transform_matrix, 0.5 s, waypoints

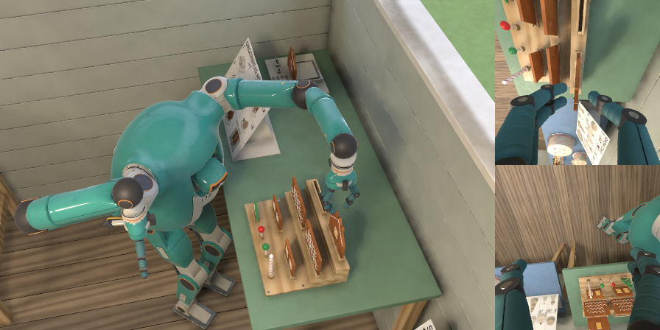R 202 -398 1217, -1 -1 -100, -59 81 0, 126, tips 0 -84 140, 12 83 141, -12 83 141. L 582 43 1112, 9 -12 -99, 75 66 -1, 31, tips 0 24 145, 12 -23 147, -12 -23 147. Base. Camera 832 -892 2422, -33 55 -76, 87 49 -3
right matrix: -0.806 -0.592 -0.005 0.202 -0.592 0.806 -0.006 -0.398 0.008 -0.002 -1.000 1.217; gripper: 0.126; thumb: 0.000 -0.084 0.140; index: 0.012 0.083 0.141; middle: -0.012 0.083 0.141
left matrix: -0.649 0.755 0.093 0.582 0.745 0.656 -0.123 0.043 -0.154 -0.011 -0.988 1.112; gripper: 0.031; thumb: 0.000 0.024 0.145; index: 0.012 -0.023 0.147; middle: -0.012 -0.023 0.147
base: 0.000 0.000 0.000

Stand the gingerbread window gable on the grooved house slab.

right matrix: -0.806 -0.592 -0.004 0.203 -0.592 0.806 -0.008 -0.397 0.008 -0.004 -1.000 1.218
left matrix: -0.648 0.755 0.101 0.597 0.744 0.656 -0.125 0.026 -0.161 -0.006 -0.987 1.111; thumb: 0.000 0.025 0.145; index: 0.012 -0.024 0.147
